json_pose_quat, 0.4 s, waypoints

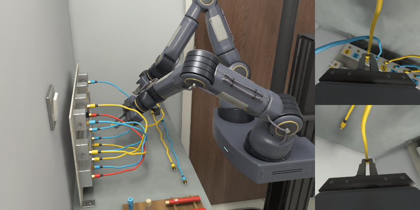R 469 -351 140, 50 -46 -74, 67 74 -1, 10. L 584 -98 115, 71 -24 -66, 0 94 -34, 11. Base. Camera 617 1055 727, -15 -89 -42, -99 17 0
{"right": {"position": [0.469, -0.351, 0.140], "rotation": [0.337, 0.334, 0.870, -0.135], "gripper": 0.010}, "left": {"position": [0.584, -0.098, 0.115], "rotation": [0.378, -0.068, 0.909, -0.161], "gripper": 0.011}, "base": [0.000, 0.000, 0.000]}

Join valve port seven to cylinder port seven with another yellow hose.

{"right": {"position": [0.468, -0.334, 0.140], "rotation": [0.349, 0.296, 0.881, -0.119], "gripper": 0.000}, "left": {"position": [0.626, -0.111, 0.079], "rotation": [0.379, -0.070, 0.909, -0.161], "gripper": 0.000}}
